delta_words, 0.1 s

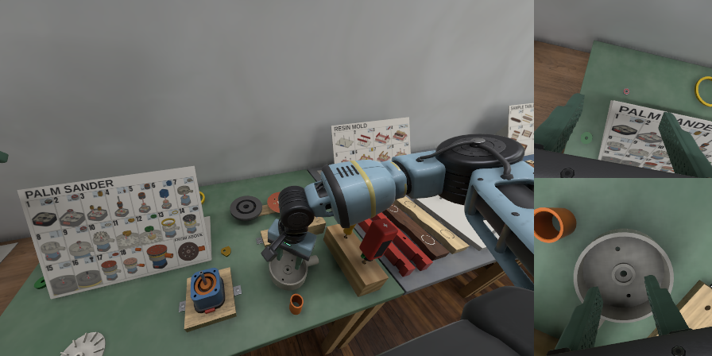R 61 498 289, 0 100 1, -88 0 48, 44. L -604 198 332, -15 83 54, 96 0 27, 78. Base. Head -16 36. Camera 568, 0 59 80, 100 0 0

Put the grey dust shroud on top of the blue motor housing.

R down 7 away 1 L right 0 tipaway 0 B500500500
